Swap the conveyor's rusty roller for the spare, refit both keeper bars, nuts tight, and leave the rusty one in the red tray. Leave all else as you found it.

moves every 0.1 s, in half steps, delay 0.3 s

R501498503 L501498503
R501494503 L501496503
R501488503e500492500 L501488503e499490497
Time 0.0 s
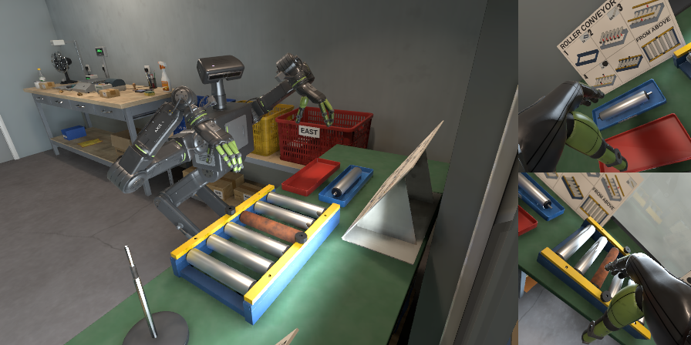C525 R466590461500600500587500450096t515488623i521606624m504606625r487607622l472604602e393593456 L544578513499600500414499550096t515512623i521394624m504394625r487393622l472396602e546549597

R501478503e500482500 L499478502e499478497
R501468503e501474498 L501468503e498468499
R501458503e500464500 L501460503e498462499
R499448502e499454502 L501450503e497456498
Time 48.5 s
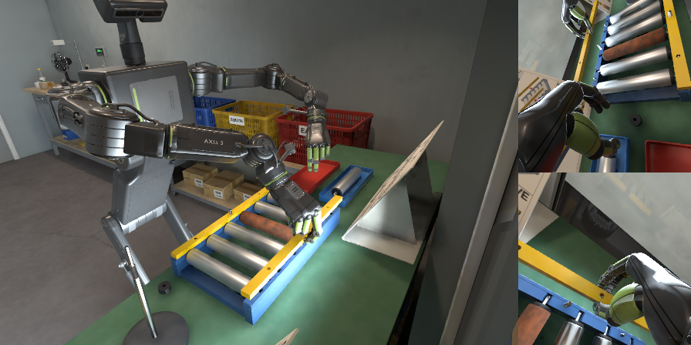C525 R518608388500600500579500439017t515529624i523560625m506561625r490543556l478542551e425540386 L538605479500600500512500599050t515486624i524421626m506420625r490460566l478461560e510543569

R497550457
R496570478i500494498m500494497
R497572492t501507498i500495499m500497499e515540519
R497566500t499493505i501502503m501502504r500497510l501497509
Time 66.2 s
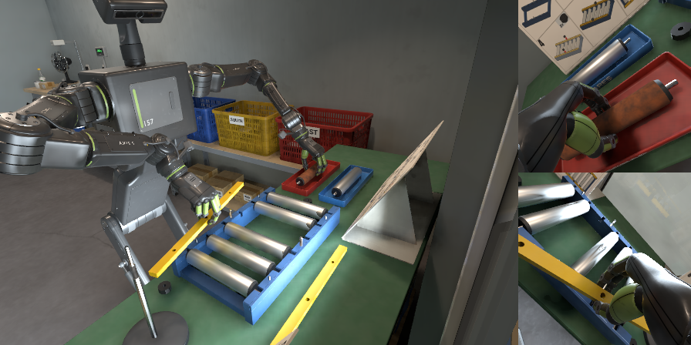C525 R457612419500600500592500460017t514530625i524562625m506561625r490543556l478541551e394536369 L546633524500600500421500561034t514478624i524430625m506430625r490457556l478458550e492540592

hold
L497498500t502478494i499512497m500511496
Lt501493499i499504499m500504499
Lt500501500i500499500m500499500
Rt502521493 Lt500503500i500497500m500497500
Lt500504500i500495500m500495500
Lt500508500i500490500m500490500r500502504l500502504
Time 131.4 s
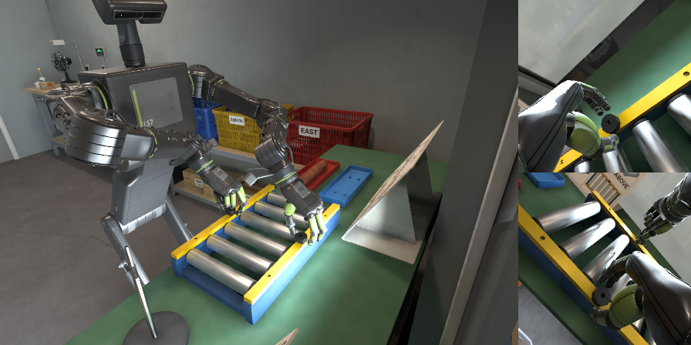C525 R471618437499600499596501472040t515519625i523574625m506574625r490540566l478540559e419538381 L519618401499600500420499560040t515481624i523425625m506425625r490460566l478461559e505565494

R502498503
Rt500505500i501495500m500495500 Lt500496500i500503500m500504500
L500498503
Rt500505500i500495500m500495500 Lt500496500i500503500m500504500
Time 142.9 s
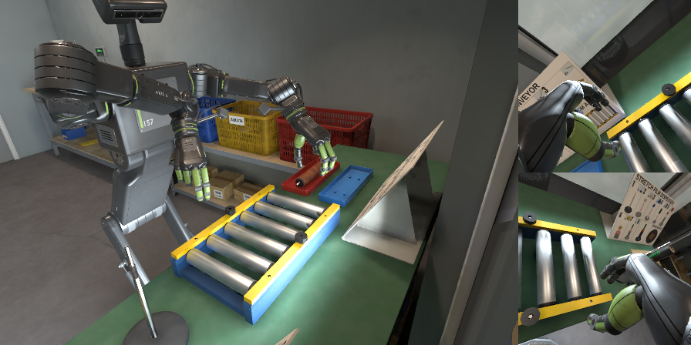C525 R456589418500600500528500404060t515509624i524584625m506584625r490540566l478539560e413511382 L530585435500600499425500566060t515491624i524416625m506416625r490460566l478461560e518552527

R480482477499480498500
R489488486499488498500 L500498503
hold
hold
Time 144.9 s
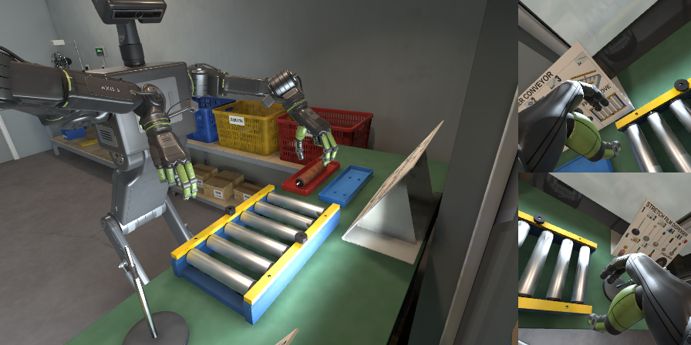C525 R448582408500600500554500416060t515509624i524584625m506584625r490540566l478539560e389510372 L532582441500600500420500560060t515491624i524416625m506416625r490460566l478461560e519551531

done
